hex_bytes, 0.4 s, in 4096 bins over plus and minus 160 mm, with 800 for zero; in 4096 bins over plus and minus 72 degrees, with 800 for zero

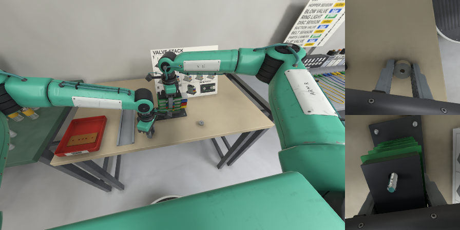R -16 412 480, 0 100 0, -19 0 98, 57. L -106 483 325, 0 100 0, -27 0 -96, 28. Base. Camera 498, 0 73 68, 100 0 0

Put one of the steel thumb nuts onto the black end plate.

8018027F480080080058E800800800800800800FF3800800800
